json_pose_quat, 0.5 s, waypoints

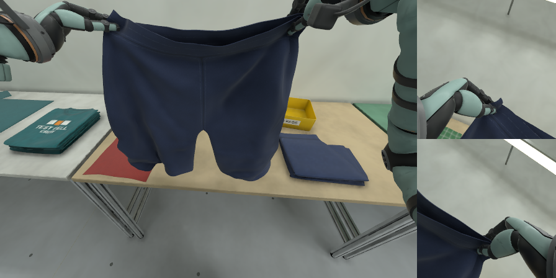R 498 -114 515, 69 19 -70, 70 10 71, 0, tips 13 32 105, 19 42 105, 3 40 105. L 495 227 513, 57 -79 -21, -80 -49 -33, 0, tips 14 -34 106, 18 -43 106, 3 -40 105. Base. Head 5 36. Camera 134 8 551, 75 7 -66, 8 -100 -1
{"right": {"position": [0.498, -0.114, 0.515], "rotation": [0.220, 0.593, 0.707, 0.315], "gripper": 0.000, "thumb": [0.013, 0.032, 0.105], "index": [0.019, 0.042, 0.105], "middle": [0.003, 0.040, 0.105]}, "left": {"position": [0.495, 0.227, 0.513], "rotation": [0.184, 0.621, -0.468, 0.601], "gripper": 0.000, "thumb": [0.014, -0.034, 0.106], "index": [0.018, -0.043, 0.106], "middle": [0.003, -0.040, 0.105]}, "base": [0.000, 0.000, 0.000], "head": [0.081, 0.621]}

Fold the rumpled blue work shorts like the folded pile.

{"right": {"position": [0.497, -0.114, 0.515], "thumb": [0.018, 0.068, 0.086], "index": [0.014, 0.017, 0.092], "middle": [0.005, 0.030, 0.099]}, "left": {"thumb": [0.018, -0.070, 0.085], "index": [0.015, -0.019, 0.093], "middle": [0.005, -0.029, 0.098]}}
